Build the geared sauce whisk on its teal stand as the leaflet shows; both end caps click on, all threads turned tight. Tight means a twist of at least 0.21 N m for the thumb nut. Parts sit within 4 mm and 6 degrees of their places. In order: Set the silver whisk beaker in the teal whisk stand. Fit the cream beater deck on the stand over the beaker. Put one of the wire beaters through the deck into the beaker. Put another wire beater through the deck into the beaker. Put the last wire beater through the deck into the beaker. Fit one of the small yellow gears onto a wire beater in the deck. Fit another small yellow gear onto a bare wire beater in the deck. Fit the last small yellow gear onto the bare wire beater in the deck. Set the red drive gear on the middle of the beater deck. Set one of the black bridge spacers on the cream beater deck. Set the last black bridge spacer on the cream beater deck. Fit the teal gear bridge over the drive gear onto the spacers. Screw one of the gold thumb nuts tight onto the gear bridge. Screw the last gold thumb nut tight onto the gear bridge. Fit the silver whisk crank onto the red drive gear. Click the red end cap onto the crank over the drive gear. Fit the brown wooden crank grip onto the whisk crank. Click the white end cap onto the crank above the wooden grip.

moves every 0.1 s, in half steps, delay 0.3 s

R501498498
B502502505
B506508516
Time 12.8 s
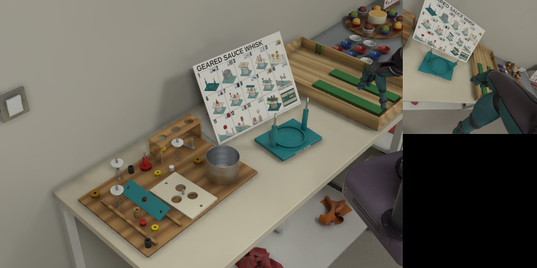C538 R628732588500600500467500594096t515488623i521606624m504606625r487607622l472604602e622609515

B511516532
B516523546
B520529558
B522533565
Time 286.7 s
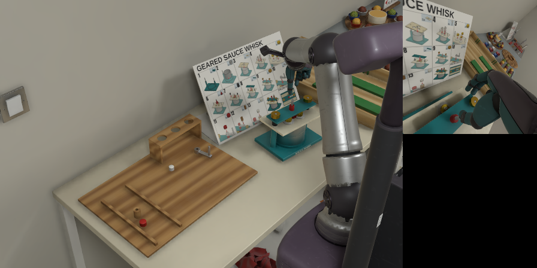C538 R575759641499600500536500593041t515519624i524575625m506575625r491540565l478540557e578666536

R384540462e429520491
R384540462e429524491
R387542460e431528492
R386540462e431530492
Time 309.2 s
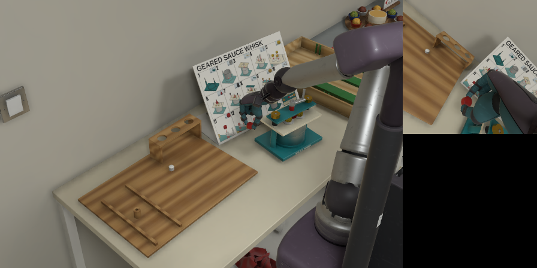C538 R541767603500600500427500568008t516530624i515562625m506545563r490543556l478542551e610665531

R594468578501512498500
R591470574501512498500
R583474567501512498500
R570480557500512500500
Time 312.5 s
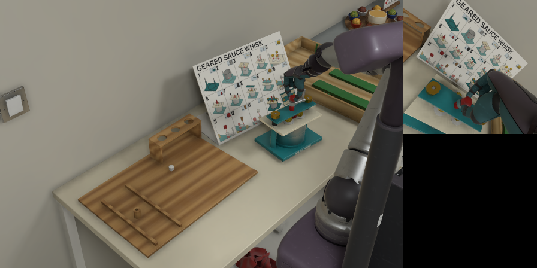C538 R578764634500600501439500579008t515530624i515562625m506545563r490543556l478542551e625677538

R501506498
hold
hold
Rt500508498i501491498
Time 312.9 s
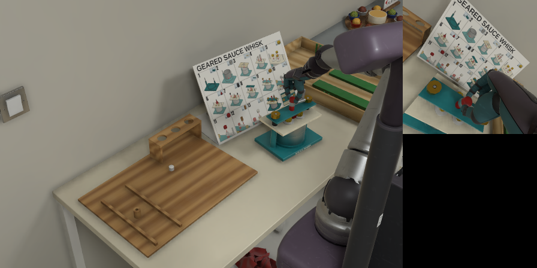C538 R578765634500600501439500579008t515530624i515562625m506545563r490543556l478542551e625677538

R499500497t500503499i500497499
Rt500499500i500501500
R501498498t500497500i500503500
R501490498t500495500i500504500
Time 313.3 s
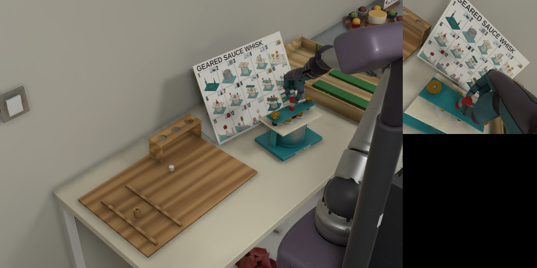C538 R578765634501600501439500579008t515530624i515562626m506545563r490543556l478542551e625677538

R501480498t500496500
R499474497t500499500i500504500m500500502r500498502l500499502
R499474497499500502500i500502500m500500504r500498506l500499503
Rm500500506r500500505l501497504
R501492496t500499500r500500503l501499505
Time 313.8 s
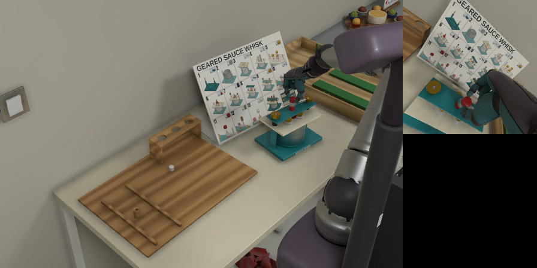C538 R578764634500600501439500579015t515525624i515566626m506545563r490543556l478542551e625677538

Rt500499500m500499507r500500502
Rm500498504r500500502l500500503
Rm500499504r500500502
Rt500504500i500494499r500499503l500500502
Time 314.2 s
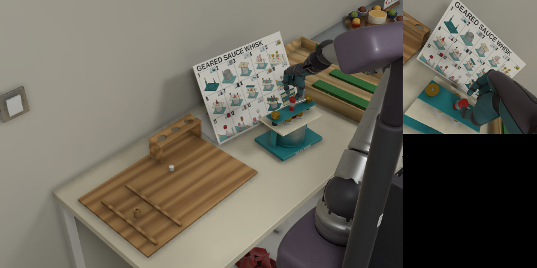C538 R577761634500600500439500579015t515526624i515568626m507545569r490541561l479539556e625676537

Rr500499503
Rt500504500i500495500
Rt500504500i500497500
Ri500496500
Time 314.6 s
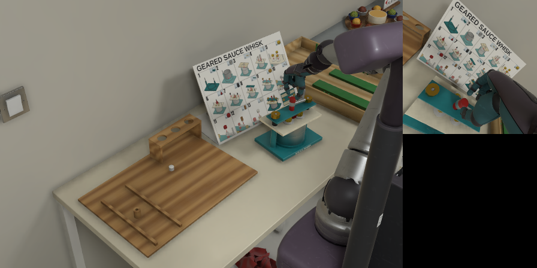C538 R578761634500600500439500579014t515526624i515567626m507543574r490541564l478539559e625676537

Rt500503500i501495500
Rt500503500
Rt500504500i501496500
Rt500504500i500496500
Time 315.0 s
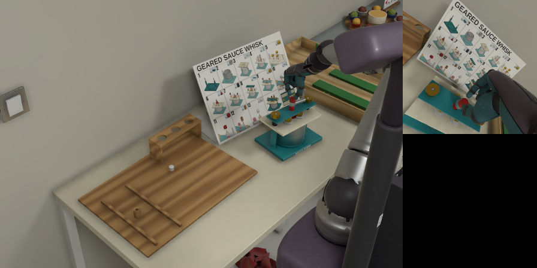C538 R578761634500600500439500579006t515531624i515561625m507543574r490540566l478539560e625676537

Rt500504500i500496500
Rt499504500i500495500
Rt499504500
Rt500504500
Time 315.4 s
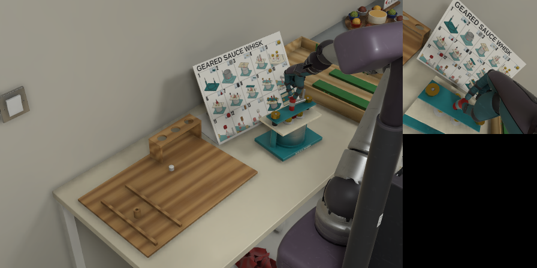C538 R578761634500600500439500579000t515535624i516556625m507543574r490540566l478539560e625676537

R501502498t500504500
R501508498t501503499i501495498
R499512497t501507497i502490497m500500498r500500498l500500498
R499512497t501504498i501494498m500500497r500500497
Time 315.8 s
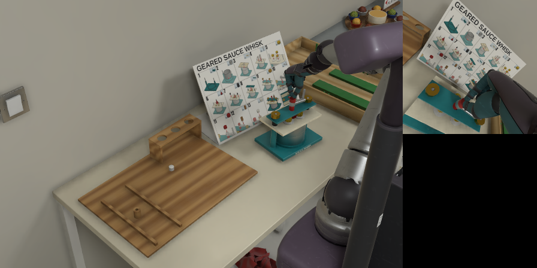C538 R578761634500600500439500579000t515539624i516552626m507543574r490540566l478539560e625676537

R499514496t501510497i502490497m500500497r500500497l501500497
R499520496t501515495i502485494m500500497r500500497
R499524496m500500497r500500497l501501498e508512507
R501528496m500500497r500500497l500500498
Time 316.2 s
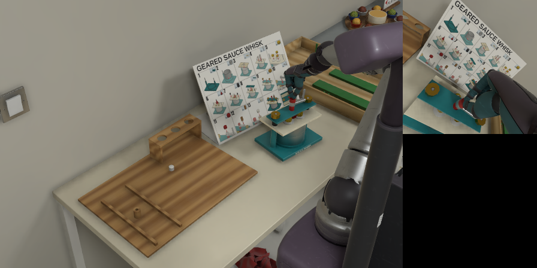C538 R577762634500600501439499580000t515539624i517551625m507543573r490540564l478539558e625676538

R501532496m500500497r500500497l500500498
R501538496
R500502500500500500500m500500497r500501497l500501498
R500502500498500499500
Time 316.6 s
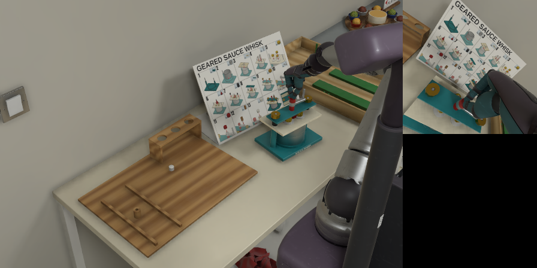C538 R577762634499600501440499580000t514539624i517550625m507543569r490540561l479540555e625677538

hold
Ri502487495m500501498r499501499l500501498
Rt502513495i502488495
Rt502512496i502490496m500501499r499502499
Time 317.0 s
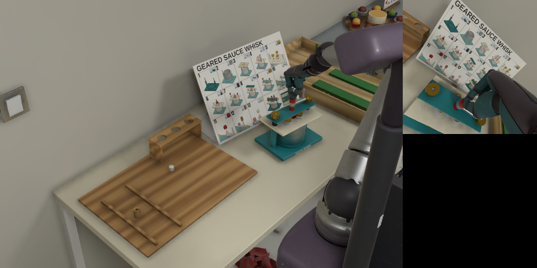C538 R577762634500600501440499580000t514540624i517549625m507543565r491541557l478541553e625677538

R501498496t501510497i501493497m500500502r500501501l501500501
R501486496t502518494i502486494m500500503r500500502l501499502
R501474496t506538480i508465478m500500501r500500501
R499466497m500500499r500501499l500500499
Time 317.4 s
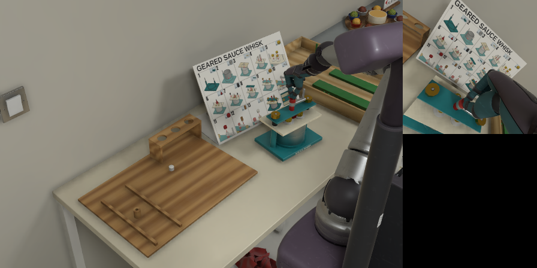C538 R577762635500600501440499580000t514539624i517549625m507544564r490542556l478542551e625677538

R499468496i503466478m500501498
Rt506491504i498512505m500500501r500500501l500500501
R501490498t507498502i499505503m500499503r500499503l501499502
R501496498t507498502i499505502l501499503
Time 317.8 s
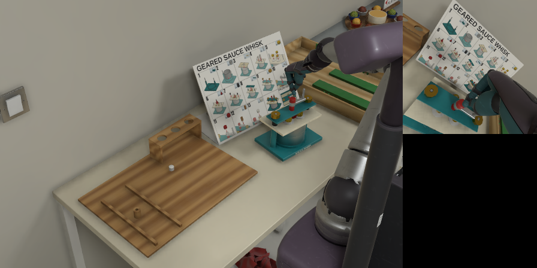C538 R577758634500600501440499580000t509554619i520535619m507545565r490542557l478541552e625675536

Rt507494503i499508503m500499504r500499503l501499503
Rm500499504r500499503l500499503
Rt506493504i499509502m500499504r500499503
Rt506493504i499509502m500500503l500500502
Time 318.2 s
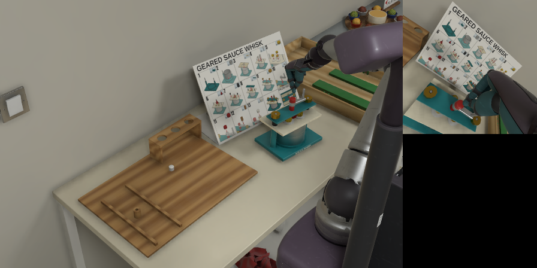C538 R577756634500600501440499580000t508551620i519540622m507544567r490542560l479540554e625675536

Rt506493504i499510503m500500503r500500502l500500502
Rt504493503i499510503
Rt505483504i499523505m499500510
Rt503470505i500537506m498511533r500500501
Rt503456502i504549503m499540548
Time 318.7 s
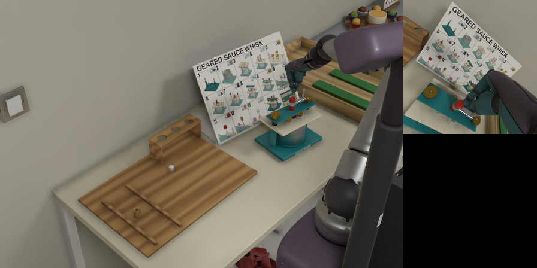C538 R577756634500600501440499580000t507547623i519543623m506543572r490541564l478539558e625675536

Rt503459497i507546496m500553540r500500501l501500501
Rt504471496i506531495m502546518
Rt503484497m502527503
Rt501493498m501513499
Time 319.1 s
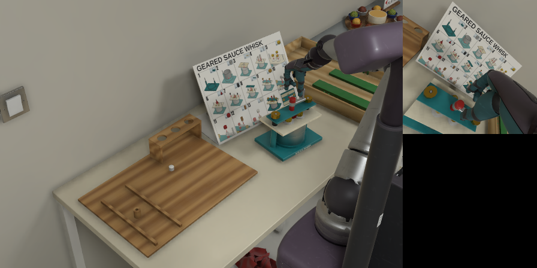C538 R577756634500600501440499580064t511504626i521589628m505578623r490541565l479539559e625675536

hold
R499490497t500511501i500491500m500489500
R497476495t501516501i499490500m500488500
R484470484t501515501i499490500m500488500
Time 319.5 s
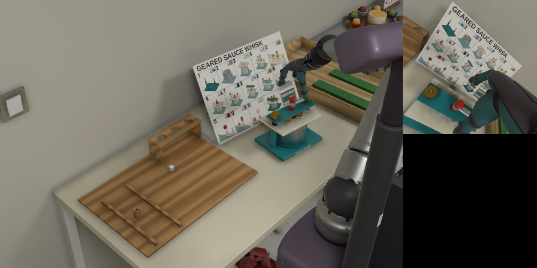C538 R577756634500600501440499580096t514489623i524603625m507605625r490541566l479539559e625675536

R458486463500498500500t501512500i500490499m500488500
R430508443t500513500i500489500m500488500
R410524428t500513500i500489500m500488500
R403528424t500511500i500488500m500488500
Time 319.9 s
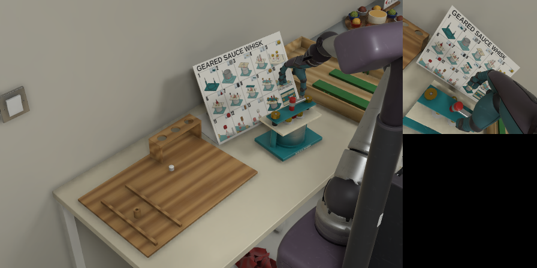C538 R576753633500600501440499580072t515504624i524591626m506592625r490541566l479539559e624673534

R400530421t501500500i500499500m500498500
R400530421t501512498i499494499m500494498r500500499l500500499
R400530421500498500500t500503500i500495500m500495500r500500501l500500501
R402530421t499503500i500495500m500495500l500500501
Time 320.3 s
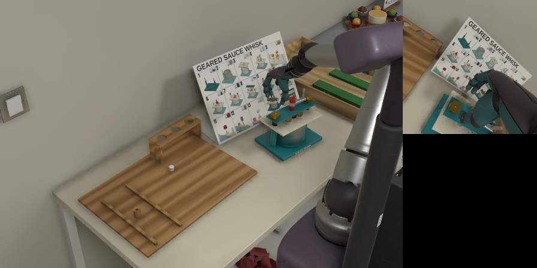C538 R559757621500600501439499579042t515519624i524576626m506576626r490541566l479539559e616667531

R402530419t500503500i500498500r500499500l500500501
R402530419t501518496i499492499m500493498r500500497l500500497
R402530421t500499500i500499500m500499500r500499500l500500499
R402530421r500500501
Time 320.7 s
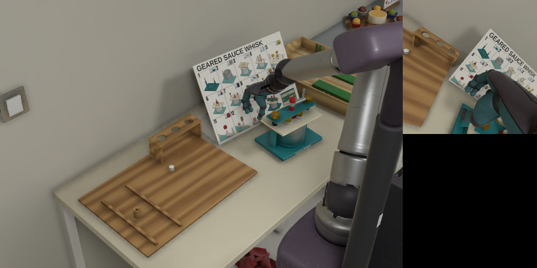C538 R541763607500600500438500579034t515523624i524572625m506572625r490541566l479539560e603661528

R402530421500498500500m500504501l500500501
R400528421
R400530421m500501500
R400530421
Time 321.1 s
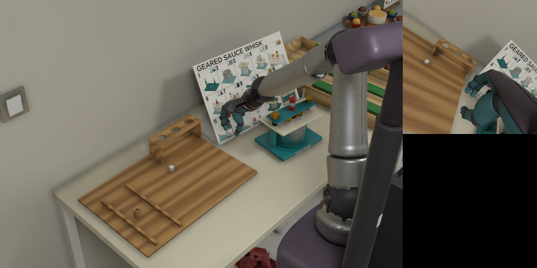C538 R522769593500600500438500579030t515525624i523570625m506570625r490540566l479539559e586658524

R400530421500498500500
R402530421
R402530421
R400530421
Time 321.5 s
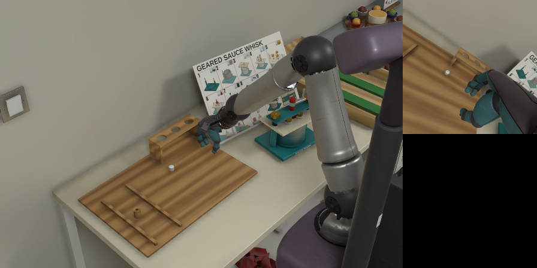C538 R501776577500600500438500578033t515523624i523571625m506572625r490540566l478539559e560658514

R400530421500498500500
R400530421
R402530421
R404530422
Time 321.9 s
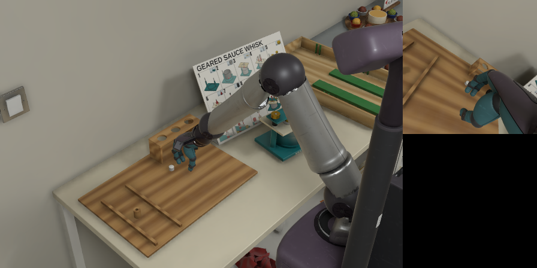C538 R484781565500600500437500578033t515523624i523571625m506572625r490540566l478539559e546662505

R404530422e438548439
R411530426500498500500
R420528436
R439528450
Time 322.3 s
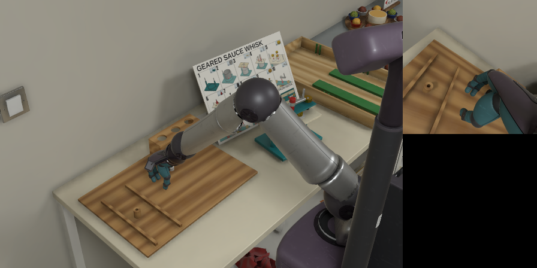C538 R465787551500600500437500577033t515523624i523571625m506572625r490540566l478539559e531669492

R462532468
R484528486
R495518496
hold
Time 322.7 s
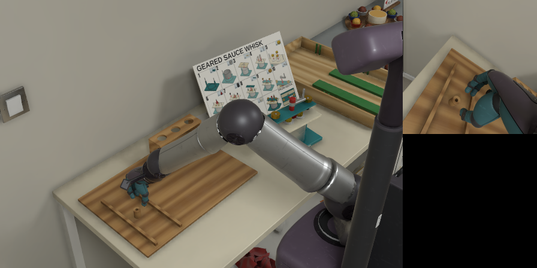C538 R451792540501600500436501577033t515523624i523571625m506572625r490540566l478539559e522678484

R503500499
hold
hold
hold
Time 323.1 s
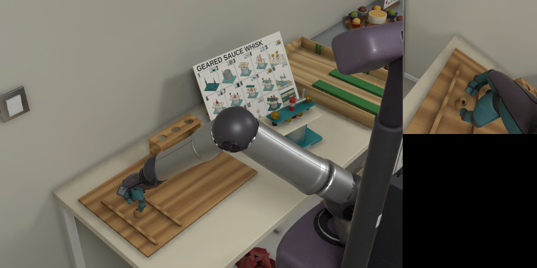C538 R449796539500600500436500577033t515523624i523571625m506572625r490540566l478539559e519681482

hold
hold
R506498502
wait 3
R501514504
R498530506
